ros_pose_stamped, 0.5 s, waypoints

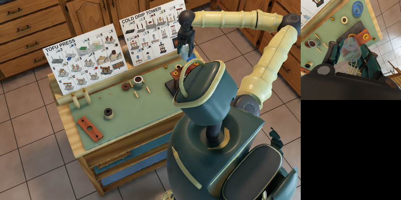R 564 -468 298, 0 0 -100, -94 -34 0, 49. Base. Camera -193 465 1627, 42 -36 -83, -71 -70 -6
pose: {position: {x: 0.5637, y: -0.4677, z: 0.2976}, orientation: {x: -0.818, y: 0.576, z: -0.002, w: 0.001}}
gripper: {position: 0.0486}
base: {forward: 0.0000, left: 0.0000, turn_left: 0.000}

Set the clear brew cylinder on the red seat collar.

pose: {position: {x: 0.5382, y: -0.4527, z: 0.2914}, orientation: {x: -0.843, y: 0.538, z: 0.001, w: 0.001}}
gripper: {position: 0.0409}
base: {forward: 0.0000, left: 0.0001, turn_left: 0.000}
